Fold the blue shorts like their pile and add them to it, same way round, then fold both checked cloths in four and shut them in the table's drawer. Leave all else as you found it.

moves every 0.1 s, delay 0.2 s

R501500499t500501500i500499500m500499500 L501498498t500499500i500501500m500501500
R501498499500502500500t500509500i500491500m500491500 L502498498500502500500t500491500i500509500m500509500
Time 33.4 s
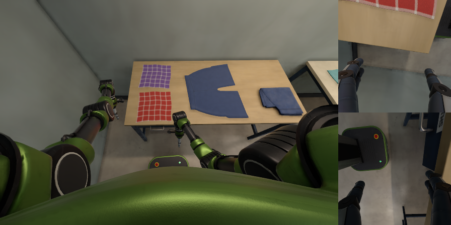C564 R518738312500600500490500600126t500425646i512574647m488574647e553653257 L395720361500600500510500400126t500575645i512426647m488426647e421623307

R502496499501505501500t500512500i500488500m500488500 L503496497501505501500t500488500i500512500m500512500
R503492499502510501500t500511499i500489499m500489499 L506494495501510501500t500489500i500511500m500511500
R505488499503515502500t500510499i500490499m500490499 L509491493502515501500t500489500i500511500m500511500
R506485499503519502500t500511500i500489500m500489500 L511489492502519501500t500489500i500511500m500511500
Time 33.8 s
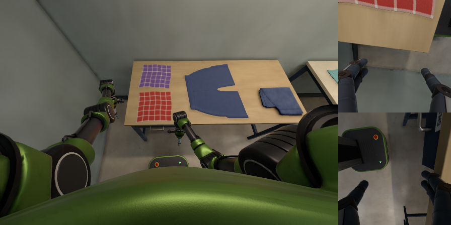C564 R518737312500600500494500600111t500435646i512563647m488563647e554653256 L396719361500600500506500400112t500565646i512436647m488436647e422625306

R507484499504520503500t500512500i500488500m500488500 L511488492503520502500t500489500i500511500m500511500
R508483499504520503500t500512500i500488500m500488500 L511488492503521502500t500489500i500511500m500511500
R509483500504520503500t500512500i500488500m500488500 L512488493503521502500t500489500i500511500m500511500
R509483501504521502500t500512500i500488500m500488500 L512488492502520502500t500489500i500511500m500511500
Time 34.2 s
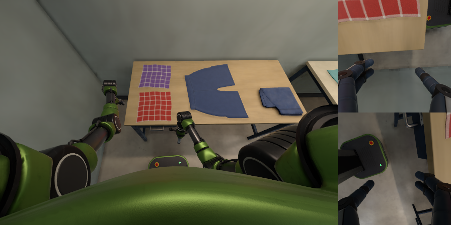C564 R520731312497600505519495598081t500450645i512548647m488548647e557653249 L399715359498600504481504402083t500551646i512451647m488451647e429636294

R509483500503521502500t500512500i500488500m500488500 L512487492502520502500t500489500i500511500m500511500
R510483500503521502500t500507500i500494500m500494500 L512487492502520502500t500499500i500501500m500501500
R511482500504520503500t500503500 L512487493502521502500t500492498i500507499m500507499
R511482500504520503500t500507499i500495499m500495499 L513487494502521502500t500495500i500504500m500504500
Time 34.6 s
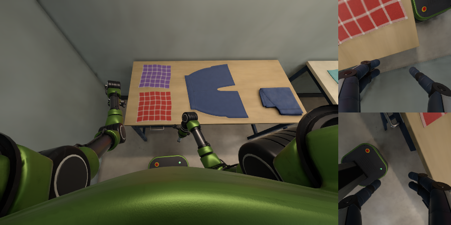C564 R523725313496599510544492590054t500464645i512535647m488535647e559652242 L403711356498600507457505410060t500539646i512462647m488462647e434642285

R511481500504520503500t500515497i500488498m500488498 L513486494503521502500t500492499i500506499m500506499
R511481501504521502500t500504500i500497500m500497500 L513486493503520502500t500483497i500514498m500514498
R512481500504521502500t500495501i500503501m500503501 L513486493502520502500t500495500i500504500m500504500
R512481500504521502500 L513486494502520502500t500505501i500498501m500498501
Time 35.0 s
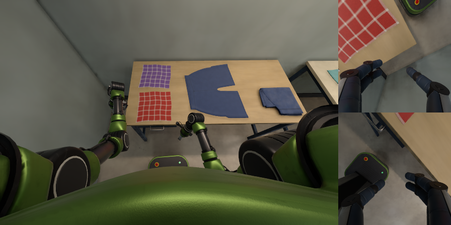C564 R527719314496599516564491576036t500474644i512528645m488528645e559651235 L408707355497599511435507424043t500529644i512469646m488469646e438646277

R513481501503520503500 L513486494502521502500
R513480502502520503500i500501500m500501500 L513485494501521502500
R514479504500520503500 L514485494500521502500
R516478505499521502500 L515484495499521502500
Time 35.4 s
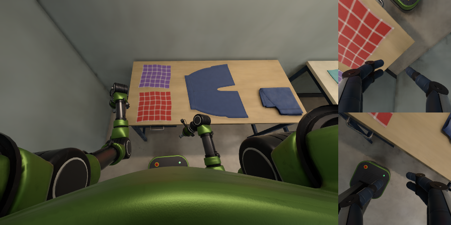C564 R531712315497598520582491557050t500466645i512533647m488533647e558649228 L412702353498599513418506443048t500533645i512468647m488468647e441649271

R517478508498521503500 L516483494499521502500
R519477511498521503500 L516482494499520502500
R520476513498520503500 L516482494499520502500
R521475514498520502500 L517481495499521502500
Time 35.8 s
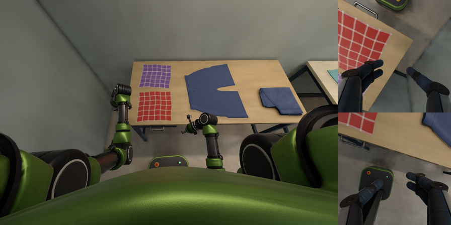C564 R536705317499598518593494537050t500466645i512533647m488533647e556649227 L417697352499599512407504462049t500534645i512468647m488468647e442650267

R521475515498521502500 L517481495498521502500
R521475517498521503500 L517481495498521502500
R522476518498521503500 L517481495498521502500
R522476519498521503500 L517481495499521502500
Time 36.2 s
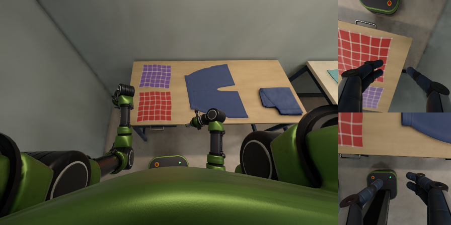C564 R544696323500599516599499510050t500466645i512533647m488533647e552650231 L423689350499599510401500490049t500534645i512468647m488468647e444651262

R522476519498521503500 L517481495499520502500
R522476519498520503500 L517482495499520501500
R521477519498520503500 L516483495499521501500
R520479518498520503500 L516483496499521502500
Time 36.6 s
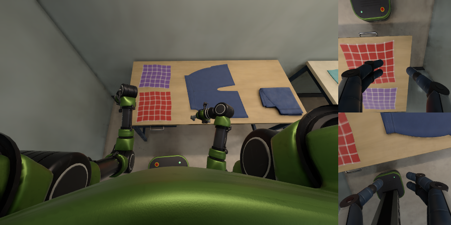C564 R552687330499599513599503485050t500466645i512533647m488533647e551651238 L429683349499600509401498515049t500534645i512468647m488468647e445652258

R519480517498521502500 L515483497498521502500
R519480517498521502500 L515484497498521502500
R519480517498521501500 L515484497498521501500
R518480518498521501500 L515484497499520501500
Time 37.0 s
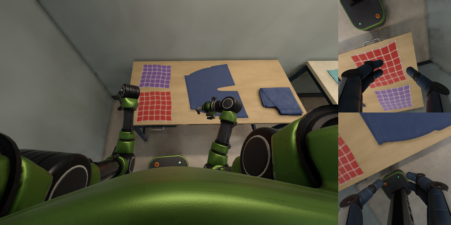C564 R559680337499599510592505460050t500466645i512533647m488533647e552652246 L435677348499600507408496540049t500534645i512468647m488468647e446652256

R518481518498521501500 L515484497499520500500
R518481519498521501500 L515485497498521500500
R518482519497521500500 L514485497498521500500
R517482519497520500500 L514485498498521500500
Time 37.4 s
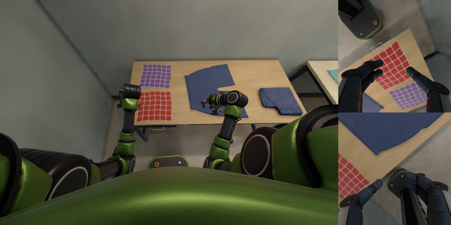C564 R565674344499600507579505438050t500466645i512533647m488533647e554653253 L440672347500600505421497561049t500534645i512468647m488468647e446652255

R516483519497520500500 L514485498498521500500
R516484519498521501500 L514486498499521500500
R516484519498521501500 L513486498499521500500
R515485519498520500500 L512487498499520500500
